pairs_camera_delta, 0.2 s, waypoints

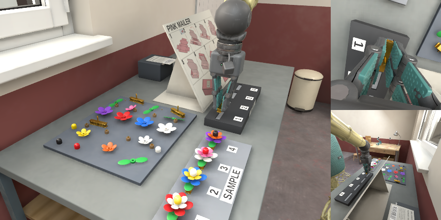R 164 -24 736, -1 88 47, -89 -23 40, 12. Base. Camera 404, 1 -88 -48

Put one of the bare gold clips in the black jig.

position x=-1 y=+4 z=+4 rotation rx=+0.0 ry=+0.1 rz=+0.0 grip=-2 | base forward=+0 left=+0 turn_left=+0.0
